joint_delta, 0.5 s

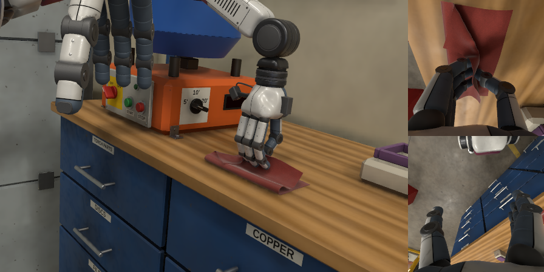R joints 160 23 45 116 -39 -65 -33, 419 -120 1120, 0 0 -100, 0 100 0, 126, tips 0 -75 145, 23 74 147, 0 74 147, -23 74 147. L joints 126 35 35 83 -57 -60 -108, 606 318 932, 0 0 -100, 71 71 0, 0, tips 0 4 142, 23 -6 145, 0 -11 147, -23 -6 146. Torso joints 202. Camera 539 -496 1178, -6 97 -26, 99 9 10

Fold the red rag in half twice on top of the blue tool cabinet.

R497499499500499502499500 L479505517477489492491500t500495497i500500501m500505498r500500500 T501
